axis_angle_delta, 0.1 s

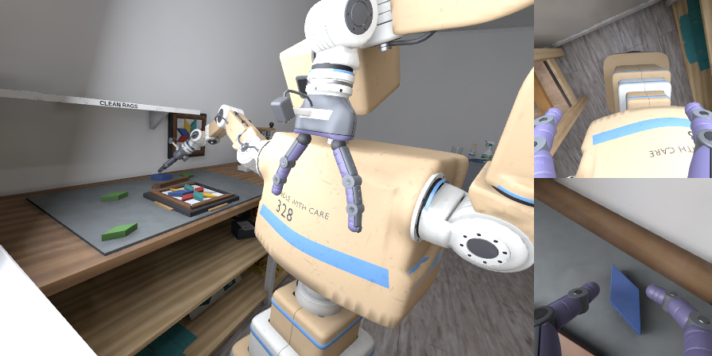R 130 -889 849, 56 -43 -71, -61 -79 0, 49, tips 0 -33 146, 0 33 147. L 228 97 1032, 0 0 -100, -1 -100 0, 126, tips 0 75 146, 0 -74 147. Base. Camera 504 311 1145, -64 -73 -24, -77 63 11

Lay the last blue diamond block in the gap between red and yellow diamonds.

right position: 0.1 -0.4 -0.1; rotation: -0.45 0.14 -0.88 1.2; gripper: 4.9; thumb: 0.0 0.0 0.0; index: 0.0 0.0 0.0
left position: 0.0 0.0 0.0
base: 0.0 0.0 0.0
